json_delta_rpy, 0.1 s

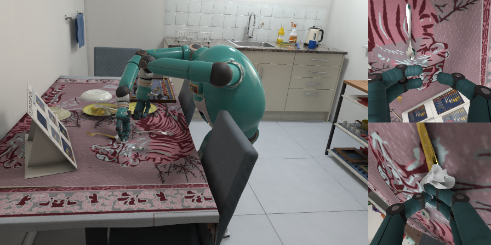R 568 140 18, 10 61 -79, -62 -58 -52, 0, tips 0 -5 145, 12 0 145, -12 2 148. L 516 309 184, 14 2 -99, 51 86 9, 21, tips 0 20 130, 12 -18 130, -12 -18 130. Base. Camera 743 1533 690, -30 -87 -38, -95 31 6

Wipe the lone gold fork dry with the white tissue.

{"right": {"position": {"x": -9.0, "y": 6.6, "z": 1.0}, "rotation": {"roll": -0.7, "pitch": -1.1, "yaw": -0.1}}}
